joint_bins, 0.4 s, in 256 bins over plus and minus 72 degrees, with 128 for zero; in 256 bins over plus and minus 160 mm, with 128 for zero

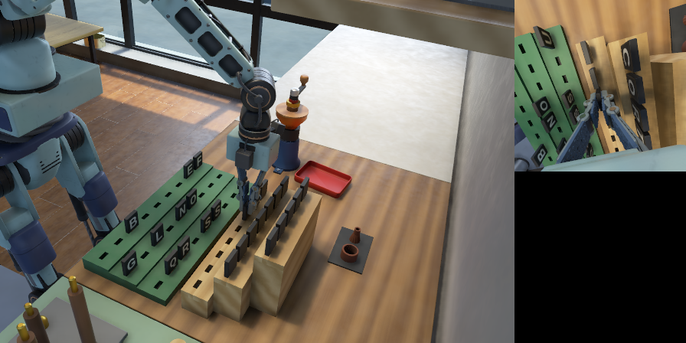R joints 11 55 25 88 -29 45 -64, 582 60 96, -1 0 -100, 100 0 -1, 8. Torso joints 428. Base. Camera 868 -622 714, -30 76 -58, 91 42 7

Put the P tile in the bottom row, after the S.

128 129 128 127 128 127 128 0 128 128 128 128
